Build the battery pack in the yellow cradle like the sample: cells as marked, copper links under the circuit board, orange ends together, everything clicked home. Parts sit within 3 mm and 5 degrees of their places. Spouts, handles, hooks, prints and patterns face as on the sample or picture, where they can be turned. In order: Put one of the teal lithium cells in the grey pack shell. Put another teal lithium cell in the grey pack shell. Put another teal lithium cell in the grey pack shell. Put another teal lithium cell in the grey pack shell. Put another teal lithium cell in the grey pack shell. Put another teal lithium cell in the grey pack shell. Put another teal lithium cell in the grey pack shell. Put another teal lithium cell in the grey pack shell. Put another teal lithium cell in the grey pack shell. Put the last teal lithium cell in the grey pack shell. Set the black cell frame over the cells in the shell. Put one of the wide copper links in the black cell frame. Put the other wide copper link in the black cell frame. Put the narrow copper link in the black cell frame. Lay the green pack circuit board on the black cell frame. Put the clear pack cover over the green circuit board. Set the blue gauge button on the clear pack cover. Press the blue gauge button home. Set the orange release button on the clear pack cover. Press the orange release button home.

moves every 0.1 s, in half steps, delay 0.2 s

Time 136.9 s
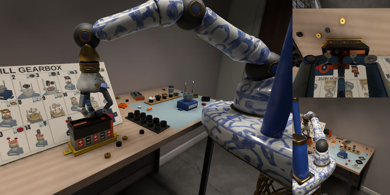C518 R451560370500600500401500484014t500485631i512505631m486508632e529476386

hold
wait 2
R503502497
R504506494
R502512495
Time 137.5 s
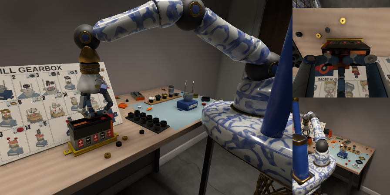C518 R452561370500600500401500484014t500485631i512505631m486508632e529476386

R501516497
R500512500
R500506500
R500504500
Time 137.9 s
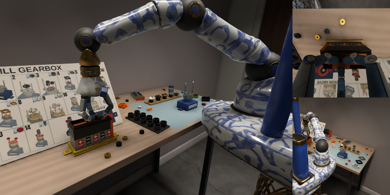C518 R452563370500600500401501484014t500485631i512505631m486508632e529477386

hold
hold
Rt500501500i497501499m506497497
Ri499501500m502499499
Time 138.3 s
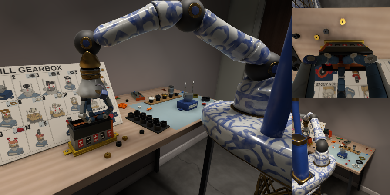C518 R452565370500600500401500484014t500485631i512505631m486508632e528477386

Rt500499500i501500500m499500500
Ri501501500m499501500
Rt500498500i502501500m498501500
Rt500497500i502502500m498501500
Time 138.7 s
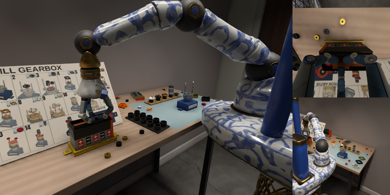C518 R452565370500600500401500484015t500484632i513505631m485509632e529477386

Rt500496500i503502500m497502500
hold
Rt500499500
Rm498501501
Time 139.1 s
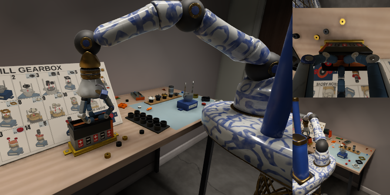C518 R452565369500600500401500484021t500481632i515507631m483510631e529477386

Rm498501501
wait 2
R501488502t500505501i497500502m503498502
R501476504500502500500m508495502
R507464512500506500500i496499501m508495500
R514456529502510499500t500504500i495498500m505497499
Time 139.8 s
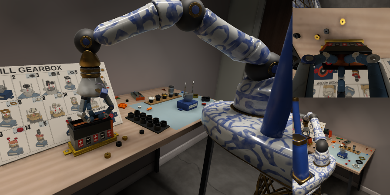C518 R452563370500600500401500484020t500483632i515508632m483510633e529477386

R527456558504516500500t500504500m503499499
R538460584507522502500t500501499i498499498m503499498
R547468602507528502500t500503498i494497496m507496496
R552478611507534502500t500501499i498499499m501499499
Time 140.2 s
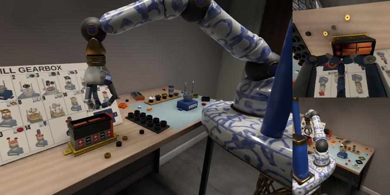C518 R456554379500600503400500494008t500488633i511506633m490506632e533469389

R556486614510538503500t500505498i494497497m504497497
R556490615510540505500t500500501i502501502m497502502
R558494615510542505500
R560498614510546505500
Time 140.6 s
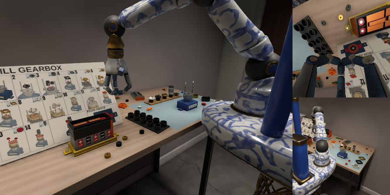C518 R468550403499600509402497520001t500491631i507504630m493503630e544457396

R559502612509548507500t500499501
R561506611511548511500
R561510611513550510500
R561512611511550511500
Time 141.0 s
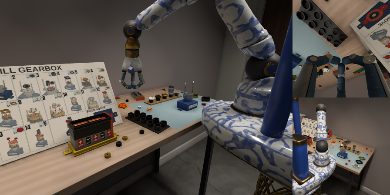C518 R481549428498599516415489552006t500489632i509505632m491506632e552450400

R559514610511550513500e513492510
R557516613512552515500e504498509
R555518612511552517500
R551520613512552519500
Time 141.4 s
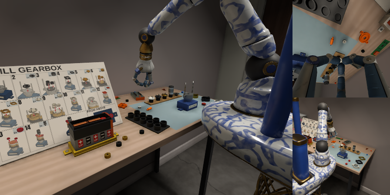C518 R495552453497597526443477579006t500489632i510506632m491506632e557447404

R548520616510552520500
R544518618510550520500
R543518621511548522500
R541518619511548523500
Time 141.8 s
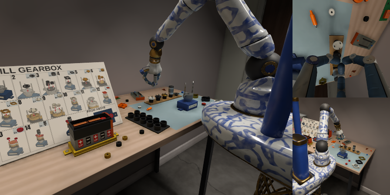C518 R506556478495594535482465592006t500489632i510506632m491506632e556448409

R537516621510546524500
R535516622510546524500
R533518622510544524500
R531518623510540524500
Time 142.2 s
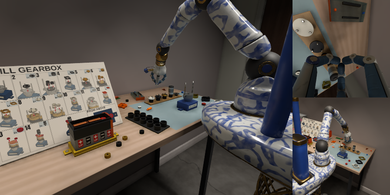C518 R516560505494590543521459589006t500489632i510506632m491506632e554454420

R530518624510538524500
R530520624508536525500
R529522622507532523500
R529524622506530521500
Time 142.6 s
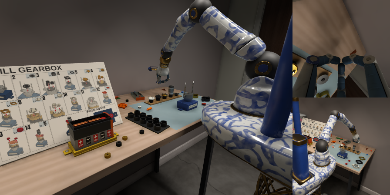C518 R523564532493586551554460574006t500489632i510506632m491506632e552464434

R524528615507526519500
R521532601507520517500
R515534580505514513500
R509534556504510509500
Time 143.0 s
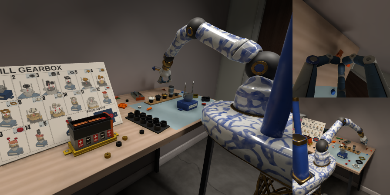C518 R530570558493583556574467558006t500489632i510506632m491506632e555479451

R501530530503506507500
R497522510
R498510501
hold
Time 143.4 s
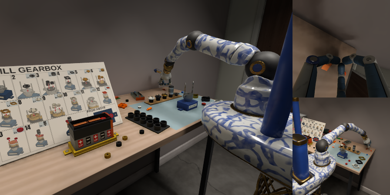C518 R532577568492581558580471552006t500489632i510506632m491506632e559492460

R500500500
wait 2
R500506500
R501512502
R503520503
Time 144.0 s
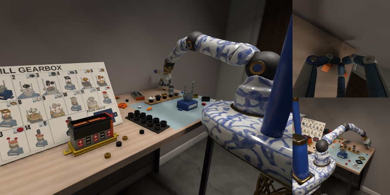C518 R532578568492581558580471552006t500489632i510506632m491506632e559493460

R503526503
R503528501
R501524497
R502514488
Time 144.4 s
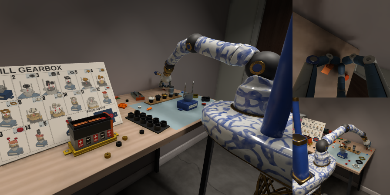C518 R533582569492581558580471552006t500489632i510506632m491506632e559496461

R502506478
R503500469
R505500464
R505500464
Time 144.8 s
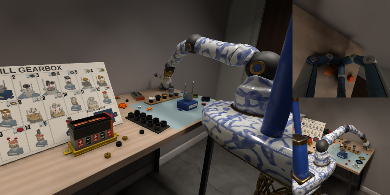C518 R533585566492581558580471552006t500489632i510506632m491506632e558495461

R505500464
R506502465
R505502464m499499501
R505502464
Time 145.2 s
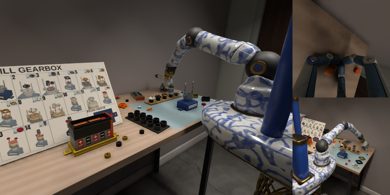C518 R534585559492581558580470552006t500489632i510506632m491506632e557488457

R505502464m499499501
R505502464
R505502464
R506502465t500499501
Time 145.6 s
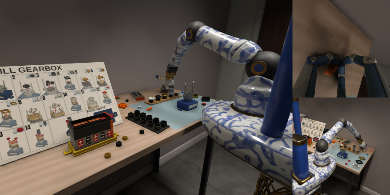C518 R536585551492581558580470552006t500489632i510506632m491506633e556482453

R505502468
R502502473
R502500482
R502496493m498499500
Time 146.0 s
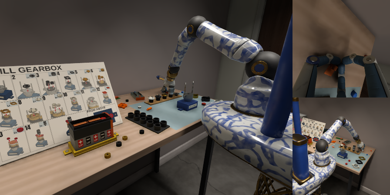C518 R537585543492581558580470552005t500489632i510506632m491506633e556477450

R501488504
R500478504m499500500
R499472503m500501500
R500476500m501501500
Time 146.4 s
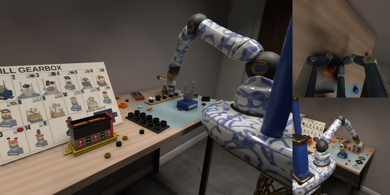C518 R537584541492581558580470552006t500489633i510506632m490505633e556475448

R500486500
R501494502
hold
hold
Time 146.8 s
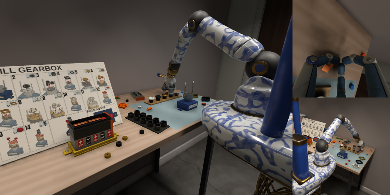C518 R537579541492581558580470552007t500488633i510506632m490506633e556472447

hold
R500488500t500495500i505503501m495503500
R499478498497498499500t500490500i509505501m491505500
R501476497491488493500i508505500
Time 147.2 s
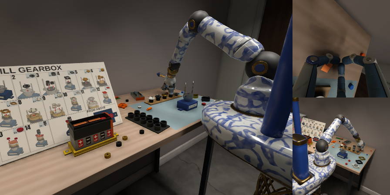C518 R537579542492581558580470552007t500488633i510506632m490506633e556472447

R501482497483478483500
R502490493476468477500
R501496487468460474500
R504500488464454475500
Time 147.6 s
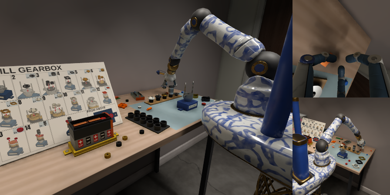C518 R537575541493587550571469564026t500479633i518511632m482511633e558470447

R505502490463452478500
R503504490465454482500
R502506488466456485500
R502508493470462490500
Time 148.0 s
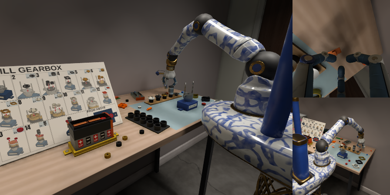C518 R537575537496597523539480590027t500478633i518511632m482511633e564474454

R501512497476470494500
R501514497483482496500
R502512499491492499500
R500508500498496501500
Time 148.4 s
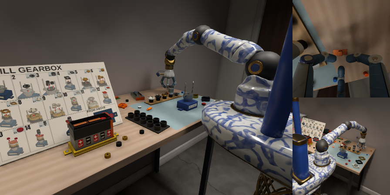C518 R537578535500600502513498599027t500478633i518511632m482511633e567485462

R500504500500498500500
hold
hold
R497504499
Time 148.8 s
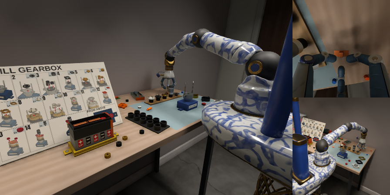C518 R537579535500600500510500599027t500478633i518511632m482511633e567489464

R496510500
R496520500500498500500
R497528499
R497530499
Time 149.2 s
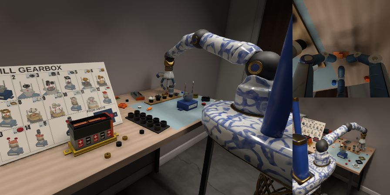C518 R537581535500600500510500599027t500478633i518511632m482511633e567490464

R498524501
R500516500
R502510499
hold
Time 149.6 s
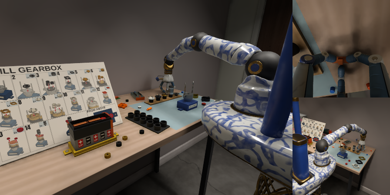C518 R536587535500600500509500600027t500478633i518511632m482511633e567493465

R500504500
hold
Ri501500501
Rt500499501
hold
R500504500t500498501
R500506500
Ri502500501
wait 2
Rt500504501i497498501m504497500
hold
Rt500504501i496498501m504497500
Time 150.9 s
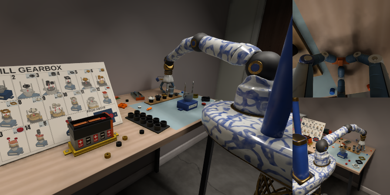C518 R536587535500600500509500600026t500478632i518510632m482511633e567494465

Rt500503501i496498501m505498500
Rt500503501i496498501m505498500
Rt500498501i496498501m501500500
Ri496498500m500500499
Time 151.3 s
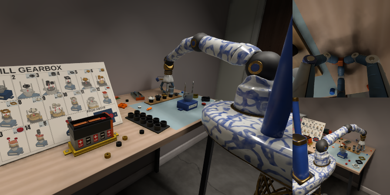C518 R536587535500600500509500600016t500484632i513508632m486508633e566494465

Rt500501499i499499499m503498498
Rt500504499i497499498m506497497
Rt500505498i497498497m507496496
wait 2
R502494499t500503499
R499480498
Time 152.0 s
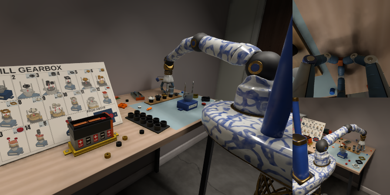C518 R536587535500600500509500600014t500484632i511507632m486508633e566494465

R497460499
R493446494t500504498i496496497m502498499
R476440484500498500500
R456442466
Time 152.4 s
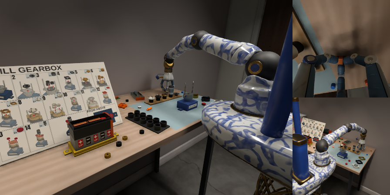C518 R536581535500600500509500600011t500484632i511507632m490505631e567491464

R436450441500498500500
R425460420500496500500t500504497i497494497m501500500
R428468404499496498500
R437472394497496499500
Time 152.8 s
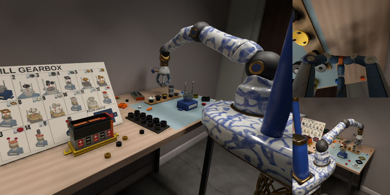C518 R525570525500600501508500600011t500484632i511507632m490505631e563482458

R446476386498494501500
R455478380498494501500
R459480379500494500500
R463482379500494500500
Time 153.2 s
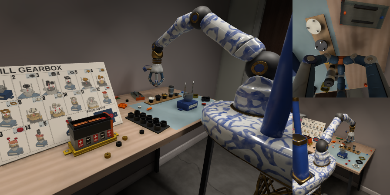C518 R511564502500600500504500600011t500484632i511507632m490505631e557469444

R466482376497494499500
R466482376497494499500
R465484378498494501500t500505497i497493496m500500501
R465484378498494501500
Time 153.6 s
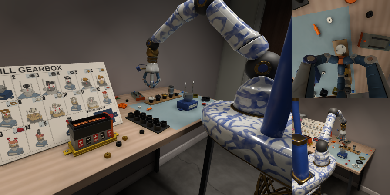C518 R503560475500600501499499600011t500484632i511507632m490505631e556457429

R464486377499494498500
R460486378499494498500t500504497i497494497
R457486379498494501500t500503498i498496498m499500500
R456488382498494501500
